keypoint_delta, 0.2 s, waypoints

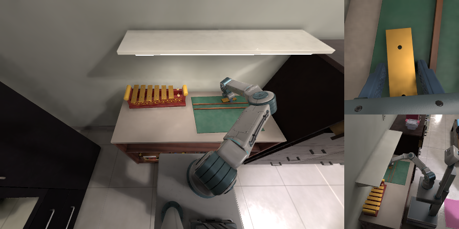R 503 751 685, 49 86 13, 25 0 -97, 47. Base. Camera 776, 0 82 57, 100 0 0

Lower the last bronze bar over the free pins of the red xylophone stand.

R499500500504500487497500513
